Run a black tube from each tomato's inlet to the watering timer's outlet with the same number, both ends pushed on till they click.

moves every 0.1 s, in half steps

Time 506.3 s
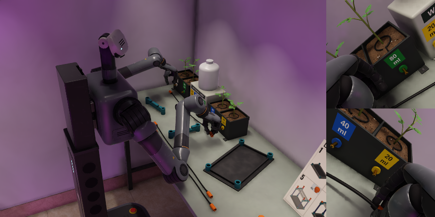C531 R557747611500600500595500532008t516533624i524556625m506557625r487540559e509744528 L509740736499600500408500460026t516474624i525432624m506432625r487459567e407722701

R526450440500488500500 L504502502
R520460454500490500500 L503502501
R514472470500494500500r500501499 L503502501499500498500
R508486483 L501502502
R503496493498500501500
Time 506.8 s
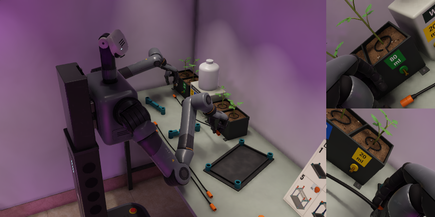C531 R562738600500600500592500539008t516533624i524556624m506557625r487542557e510742522 L510740737500600500408500460026t516474624i525432624m506432625r487459567e407722701

hold
hold
R500500500 L501508494504500495500t500497500m500502500
L501518490506502487500t500496499m500501499
L500528486509504480500t501493499i500502500m500503499r500500499
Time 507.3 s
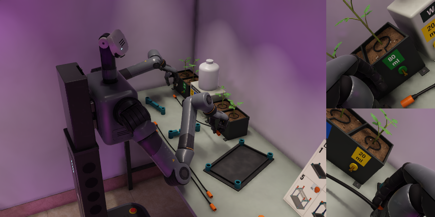C531 R562738600500600500592501539008t516533624i524556624m506557625r487542557e510741522 L511742736505600502408505461023t517472624i525432624m506433625r487459567e405724699

L501536483510504475500t500499500i500501500m500502500r500501500
L500540481512502471500t500499500i500499500m500501500
L501542480512502471500t500495499i500502500m500502500r500500499
L504542483509504477500t500501500i500499500m500500501r500499500
L506540491507502486500t500497500i500502500m500502500r500500499
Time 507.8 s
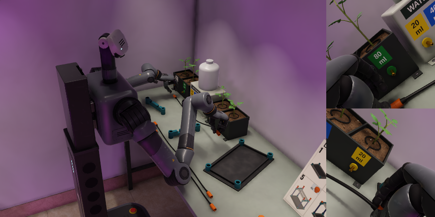C531 R562738600500600500592501539008t516533624i524556624m506557625r487542557e510741522 L512753732528595511411530465016t517467623i525433624m506436625r487460566e395735686

L509538499505500492500t500504501i500502500m500499500r500500501
L511538502
L512534504m500499500
L509528503
L504516502
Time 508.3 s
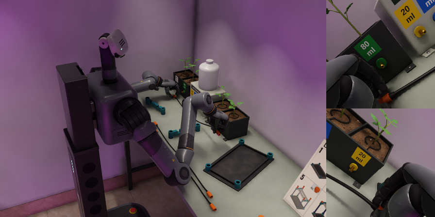C531 R562738600500600500592500539008t516533624i524556624m506557625r487542557e510741522 L515761732532594513413534466018t517470624i525435624m506435625r487460567e397738683

hold
Lt500496500i500504500m500505500
hold
Li500504500m500505500
Li500504500m500501500
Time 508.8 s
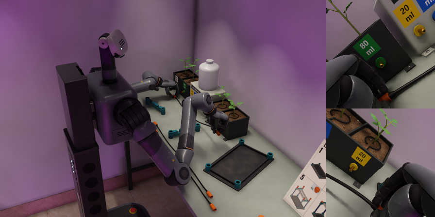C531 R562738599500600500592500539008t516533624i524556624m506557625r487542557e510741522 L515762732532594513412534466010t517465623i525439625m506439625r487460567e397738683

Lt500499500i500501500m500501499
Lt501495498i500501499m500503498r500500498
L497506499497500507500r500500497
L488500496492500517500t501495499i500503499m500504499r500500497
L484498494489500526500r500500497
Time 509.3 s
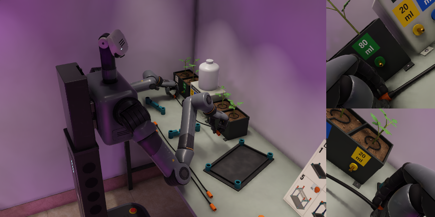C531 R562738599500600500592500539008t516533624i524556624m506557625r487542557e510741522 L514762732527596511411529465007t517463622i525439624m506440624r487460564e398737684

L484500494488500529500t500498500r500500497
L485502495489500531500r500499498
L486504497487500532500
L489506498489500524500t500499500i500501500m500501500
L492506498494500513500t501500500i500499500m500499500r500501501
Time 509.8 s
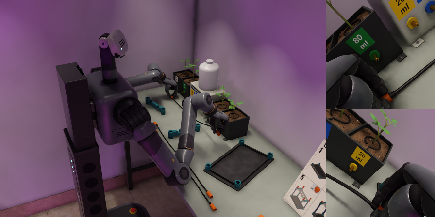C531 R562738599500600500592500539008t516533624i524556624m506557625r487542557e510741522 L510761730502600501407503464006t517463623i525440624m506441624r487459561e403730693

Lt500501500i500498500
Lt500502500i500498500m500499500
Lt500503500i500498500m500498500
Lt500504500i500497500m500497500
Lt500507500i500495500m500495500r500500502
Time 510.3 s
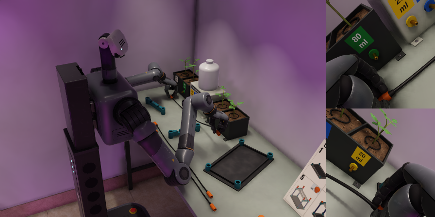C531 R562738599500600500592500539008t516533624i524556624m506557625r487542557e510741522 L509761730500600501407500464012t517465623i525436624m506437624r487460562e403730694

Li501495500m500495501r500500503
Lt499505500i500495500m500496501r500500503
Lt499503501r500500502
L502508496i500499501
L510514489r500500501
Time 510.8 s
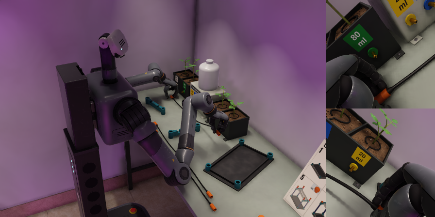C531 R562738600500600500592501539008t516533624i524556624m506557625r487542557e510741522 L509762730500600500407500464026t517473624i526429625m506431625r487460566e403730693

L513512487i500502500m500501500
Lm500502500
L502510496t501500500
Lt502500500
L502510496t503500500
Lt502499500i500501500
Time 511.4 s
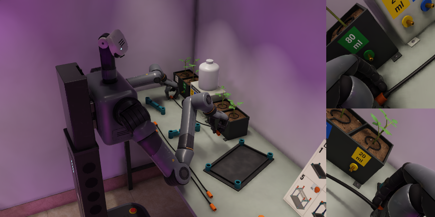C531 R562738600500600500592500539008t516533624i524556624m506557625r487542557e510741522 L511763728500600501407500464025t515474624i525432624m506433625r487460566e404731693

L503510493t503490498i500503500m500504499r500500499
L502508492t503482495i499507498m500508497r500500497
L501508494t504476492i499510497m500511496
R497498507500496500500 L497498495t502483494i499509498r500500497
R492494517500490500500 L490478492m500508497r500500497
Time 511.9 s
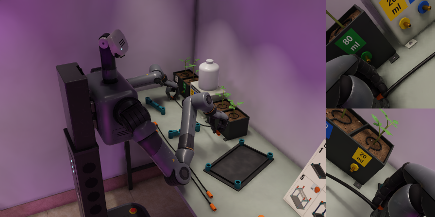C531 R562738600500600500591501541008t516533624i524556624m506557625r487542557e510741522 L511762727500600500407500464008t518462621i525437624m506437623r487460563e404731693

R486488530499484498500 L487456492500502500500m500509497r500500497
R479484542499476498500 L486440490501506502500t502485495i499509498m500510497r500500497
R474484552502470499500 L486432493503514505500i499509497r500500497
R471482559502468499500e525488524 L487422499504524507500t502484494i499510497m500510496
R471480562499468498500 L488420503504532509500
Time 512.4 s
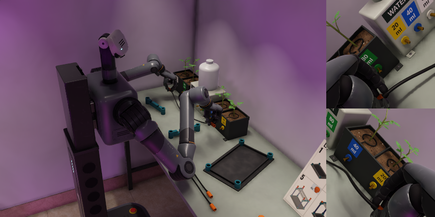C531 R555733614502600499578499562008t516533624i524556624m506557625r487542557e515739528 L507745725496600503403497477008t517462622i525438624m506438624r487460558e402725697

R473480561499466498500 L487420506505534511500t502483493m500511495r500499499
R471478562502466499500 L487422506506534513500
R470478560502466499500 L489426505506534513500
R470480560499466498500 L492432505505534511500i499510497r500499499
R471480562499466498500 L491442508505534511500
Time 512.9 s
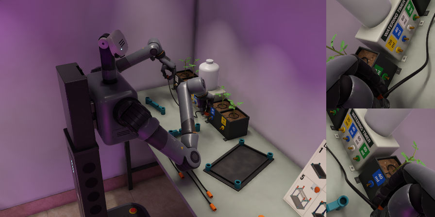C531 R548728629503600499557499582008t516533624i524556624m506557625r487542557e522735538 L504727727489599511401488506007t517462622i525438624m506438624r487459557e407713706

R471480562502466499500 L491452508505536511500
R470478560502466499500 L493460507505536511500
R470478560499466498500 L493468507505534511500
R471480559499466498500 L494476509507534510500
R471480562502466499500 L497486509505534511500
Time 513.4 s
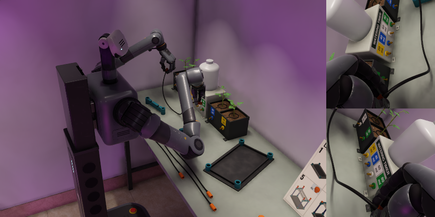C531 R539722647506600499524499597008t516533624i524556624m506557625r487542557e527729551 L502716730484596522411476540007t517462622i525438624m506438624r487458557e412704710

R471478562502466499500 L497490509505534511500
R471480559499466498500 L497492509505534511500e514474507
R470480560499466498500 L497492509505534511500e508462509
R470480560502468499500 L495492510507534510500e510466508
R471480559502468499500 L494494509507534510500e507464507
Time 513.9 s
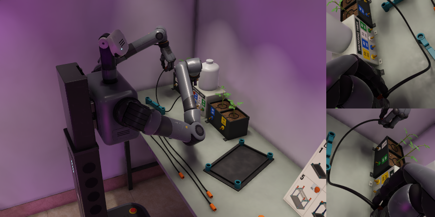C531 R531717664507600501493500600008t516533624i524556624m506557625r487542557e529720565 L500714733483593533432465564007t517462622i525438624m506438624r487458557e416696712

R478488557501466497500 L498502508505534511500e510470505
R484502553501466497500e508458531 L502512511505534511500e514480507
R492520546502466499500e512462518 L508532512507534510500e514484503
R503540538500468500500e511470510 L513554513507534510500e517498501
R511552528500472500500e508480505 L519566511505530508500e523516499
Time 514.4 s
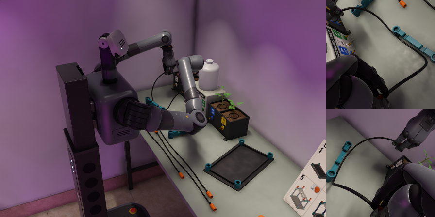C531 R528722677508600503462501592008t516533624i524556624m506557625r487542557e531710573 L502722736487589543459455579007t517462622i525438624m506438624r487458557e420691713

R519558519502476499500e501496502 L523572509504524507500
R518554510502482499500 L519566507503518505500
R513540506500488500500 L512548504502512503500
R507524503500494500500e503494498 L507528503501506502500
L503510501
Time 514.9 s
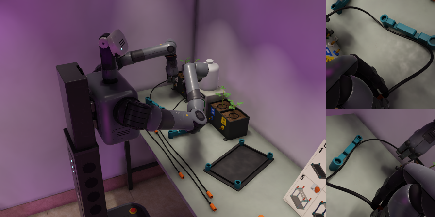C531 R532733680508600504450501587008t516533624i524556624m506557625r487542557e531709574 L506736738489588546471452583007t517462622i525438624m506438624r487458557e425697712

hold
hold
hold
R502518499t504530487i499486494m500485492r500501500 L498514508501502502500t503477490i499513495m500514494r500499500
R502536499498498501500t504532486i499485493m500484492 L496532519t503476489
R500556500 L493550530499500503500i499514495m500514494
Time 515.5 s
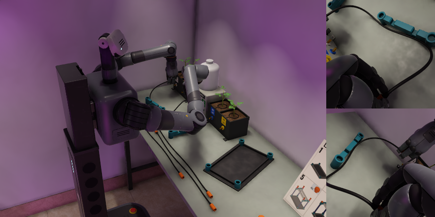C531 R532736679508600504450501587007t516533624i524556624m506557625r486543556e530711573 L506739740489587547472452583007t517462622i525438624m506438624r486457557e426698712

R500566500499500503500 L493558538498500504500t503475489m500515493
R504564500499500503500e499512491 L497556535
R510552501498500501500e505496497 L502544529499502503500
R517530504e503490505 L510526522
R519512507 L517510515
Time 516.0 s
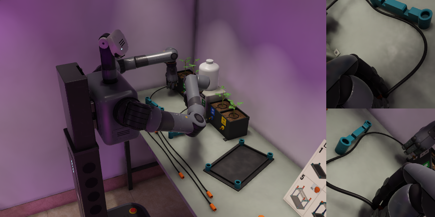C531 R534751680506600502450501587007t516533624i524555624m506557625r486543557e530713573 L506751749486588546474452584007t517461622i525438624m506438624r486457557e431702711

R517502508 L517504508
R513500506 L516500506
R512500504502498499500 L513500506502502499500
R514500503502496496500 L509500503503504498500
R514500503503496493500 L510498505504504495500
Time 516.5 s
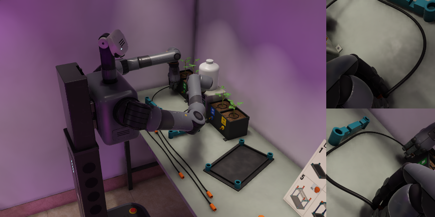C531 R538751682507600503448501586007t515533623i524555624m506558625r486543557e529711575 L510752750487587547475452584006t517461622i525439624m506438625r486457557e435702710

R516500502502496492500 L512498507503504493500
R516498502502496492500 L513496506503506493500
R518498505503496493500 L515496505
R518502505501496494500 L518500502501504497500
R518504505501496497500 L520502501502506499500
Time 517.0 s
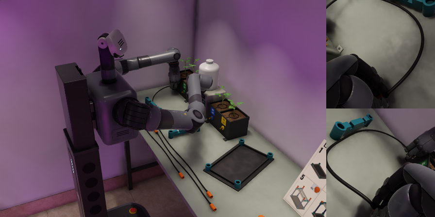C531 R539751683513599505445503583007t517534623i524556624m506557625r486543557e529710576 L511752751492587548477451584006t517461622i525438624m506438625r486457557e435702710

R518504502 L517502504
R520504501 L516502506
R520504501501500497500
R520502501 L515500505
hold
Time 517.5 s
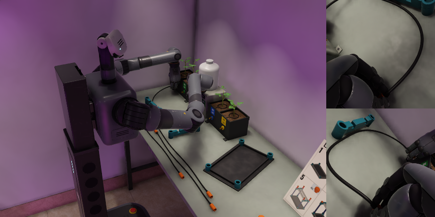C531 R540751683513599506443503582007t518534623i524557624m506557625r486543557e529710576 L512752751493587549478451584006t518461622i525438624m506438625r486457557e437702709

hold
R509500499t503530487 L507500503500500500500t502476489i499515495m500516493
R501500497500500500500t502522491i499489496m500489494r500499502 L500500500t501484493i499511497m500512495r500501502
R501500497t500507497i500500499m500499497r500498506 L499500498t499499499i500503499m500503498r500501505
R501500497499500498500t500496500i501507500m500506499r500499507 L499498498t498509501i500498500m500497499r500503507
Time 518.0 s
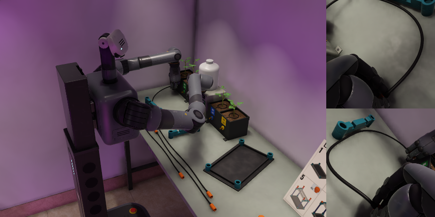C531 R540751682513599506443502582008t517535623i525558625m506559625r487542559e530710575 L512752751492587549479451584007t518462622i525438625m506438625r487458559e435702710

R498502497505506492500t500493500i501507500m500506499r500499506 L497500499504494488500t498510502i500497500m500496500r500502507
R492504498508514487500t500493501i501506500m500505500r500499505 L493504497506486477500t498510501i500496500r500501505
R486504497511518483500i500503500 L485506495509484473500t500504500i500498500
R484502498512516482500t500503500i500497500m500497500 L485504495508484471500t500496500i500502500m500503500
R488504496512516485500t500506500m500495500 L487506494507484474500i500504500m500505500
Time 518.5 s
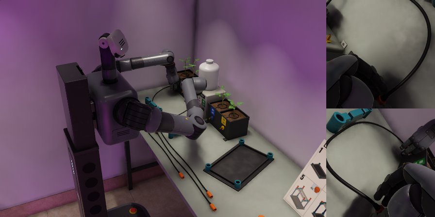C531 R538752682525596511453502588020t517528624i525565625m506565625r487540567e530715569 L510753750503584553460452578020t517471623i525435624m506435625r487460567e421704711

R491506497510514486500i500495500m500495500 L493506493505486478500i500504500m500505500
R496504498506510491500t500504500i500495500m500495500 L498502497503492486500t500496500i500504500m500500499
Rt500504500i500495500m500495500 L502500499t500496500i500504500m500498499
R502500499t500499500i500495500m500500499 L503500501t500496500i500504500
R503500498i500495500m500501499 L504500500500502500500t501500500i500505500
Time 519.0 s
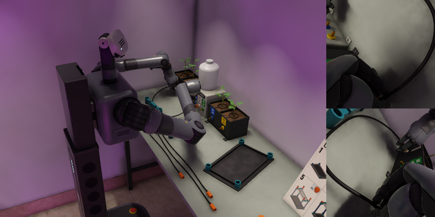C531 R537752682532594514460500592009t517533624i524557625m506560625r487540567e530719566 L509754750508582556450455574010t517465624i525442625m506436624r487460567e414704710

Ri499495500 Lt500501500i500505500
R503500501i499494500 L502500499i500505500
R503500501i499493499 Lt500493498i500503499m500502499
R504500500t500507498i500495498m500497499 L503500501t502481493i499507496m500508497r500500498
R509500499t501518495i499490496m500492497r500500497 L507500503t502477491i499510495m500510496r500500497
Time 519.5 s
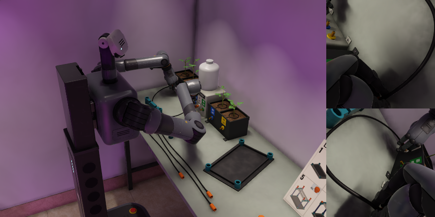C531 R537752682532594514460500592008t517533624i524553626m506560624r487540567e530718566 L509754750509582556450455574006t517464623i524445624m506438623r487460566e415704710

R514500500t503528489i499485493m500487494 L510498505t502477491r500500497
R522502500499498498500t504535483i498480490m500484492r500500497 L515498509500502500500t503475489i499513495m500511496r500500497
R531502499t505536481i498479489m500483491r500500497 L522498512502506499500t503472487i499515494m500513495r500500497
R539502498498498497500t504535482r500500497 L530496516502506499500t504469485i499517493m500514494r500500497
R548504497500498496500r500500497 L534496519503504501500t504466482i499518491m500516493r500500497
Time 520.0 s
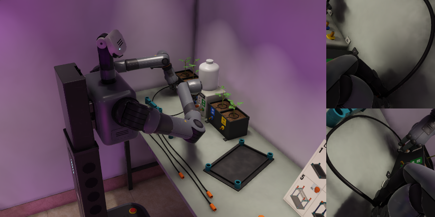C531 R538752682532594514457501590003t518537622i524554625m506559624r487540562e530717567 L510753751509583555453455576003t518461623i524445625m506437624r487460561e418705710

R554506498500500496500r500500497 L536498522504504500500i498519491r500500497
R558508498500500496500 L539500523503504498500
R557510499i498476489r500501498 L535502518r500499498
R553512501 L536502515
R551510505 L539502513
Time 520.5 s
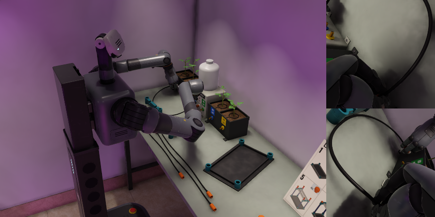C531 R539752682533593515454502589003t519540622i524556626m506561624r487541558e531716567 L511753751510583555456454577003t519460622i524444625m506437624r487459557e421705710

R549508506r500501498 L540500510502500496500r500498499
R552504502 L538498514
R552502500 L537496517
R552504500501506497500
R552506500 L538498514
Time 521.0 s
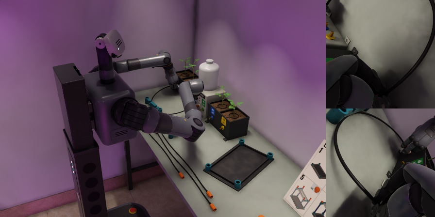C531 R539752682532593515454502589003t520540622i524557626m506561624r487542556e531716567 L511753752510583555456454577003t520460622i524444625m506437624r486457556e421705710

hold
R552506500 L539500515
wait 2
R542506499499504498500t501527486i498477490m500483492r500500501 L529500512502500496500t502472485i499517492m500516493r500500501
R531504499t499512494i499491495m500492496r500499504 L519498507502500499500t500488494i500506496m500508497r500502504
R521502499499502498500t497493501i501508500m500503500r500499507 L512498504t498507500i501493499m500499500r500500506
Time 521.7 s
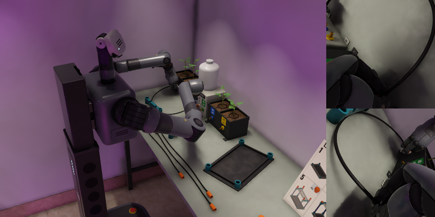C531 R539753682533593515454502589003t520540622i524557626m506562624r487542558e531717567 L511753751510583555457453577004t519460622i524444624m506437623r487458558e420705710

R511500498t497485502i501511499m500506501r500500507 L506498501t497514501i501488500m500495501r500502508
R503498498500500500500t496482503i501510499m500505501r500500506 L499496498500498500500t496515502i501488501m500495501r500501507
R493498500t498488501i501507498m500502500r500499504 L493498497t495512501m500496501
R489498502t500497500i500503499m500500499 L488496500t499504500i500498500r500500502
R489494505500498500500i500499500 L488494500500498500500t500499500
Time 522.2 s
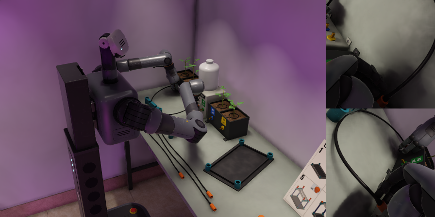C531 R540752681533593514455503589030t516524624i526570624m506570625r487540567e531717566 L512753751510582556457453577029t516477623i526431625m506431625r487459567e419704710

R488482503m500498499 L490488495i500501500m500501500
R486468497t500501500 L492478488
R490456480501504502500m500499500 L492466477500498500500
R498454461502512503500 L492460465499494498500
R516468433500520504500 L490464452495486496500e471476502
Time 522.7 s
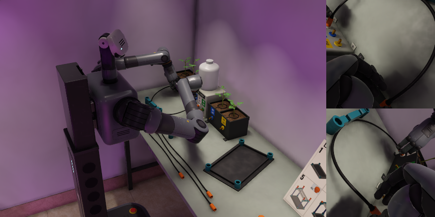C531 R537744677533593514457501590027t517525624i525568624m506568624r487540567e532716562 L509746746509583556454454576026t516475624i525432625m506432625r487460567e414701711

R531480411502528506500e514512419 L487470444491478494500e467478500
R538488401503532508500 L489474438488472493500
R540488400503532508500 L489478438488470493500
R540488403503532508500 L492482443488470493500
R538488404503532508500 L500482448488470493500
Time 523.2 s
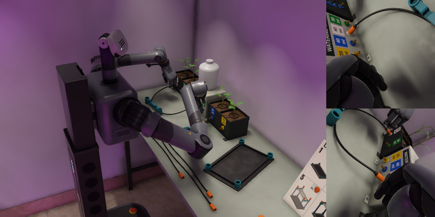C531 R547739652530595508484496599027t517525624i525568624m506568624r487540567e534720539 L506740730501587549434464566026t516475624i525432625m506432625r487460567e405697710

R538488404503532508500 L510484453490470492500
R540488403503532508500 L516486454490470492500
R538488401501532509500 L519486456488470493500
R537488402501532509500 L522486457487470492500
R538488404502532506500 L523488459489470490500
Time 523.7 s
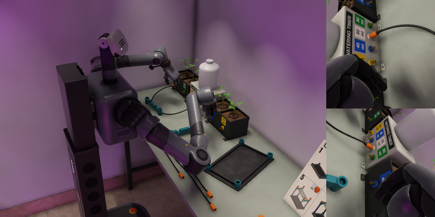C531 R557736625524597503515493599027t517525624i525568624m506568624r487540567e528720516 L510736717495592539416475547026t516475624i525432625m506432625r487460567e406699710

R538488404502532506500 L523488459490470492500
R538488404503532508500 L523488459490470492500
R538488401503532508500 L523488459490470492500
R538488401503532508500 L523488459490470492500
R538486404503532508500 L523488459487470492500
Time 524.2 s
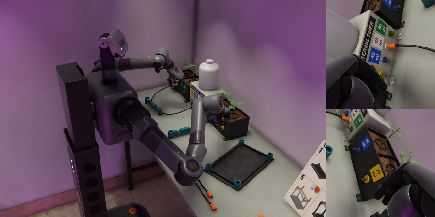C531 R567733598517599500544492590027t517525624i525568624m506568624r487540567e518717497 L516733706492596528404485523026t516475624i525432625m506432625r487460567e410703710

R538486404500532507500 L523488459487470492500
R540488403500532507500e463488457 L523488459490470492500
R540488403503532508500e462492463 L523488459490470492500
R538488401503532508500e462494467 L523488459490470492500
R537488402502532506500 L522488460490470492500
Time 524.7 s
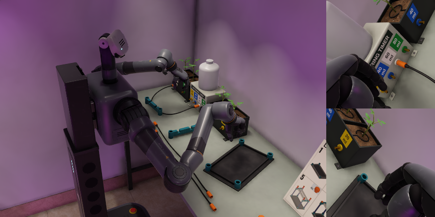C531 R577729572509600498569495572027t517525624i525568624m506568624r487540567e508714485 L522729694493599515400494496026t516475624i525432625m506432625r487460567e418707709

R537488402502532506500 L522488460487470492500
R537486402503532508500 L522488460487470492500
R538488404503530508500 L522488460490470492500
R535490411502528506500 L519488464491474494500
R530490421502526506500 L517490467492478495500
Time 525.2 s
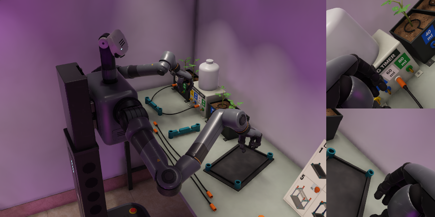C531 R587726546502600500587498549027t517525624i525568624m506568624r487540567e501713481 L528726683497600503405499470026t516475624i525432625m506432625r487460567e428712707

R522492443500520504500 L511494476495484496500
R514494462499512503500 L507496486495490496500
R507496481498506501500 L503498493
L502500499500498500500
L500500500
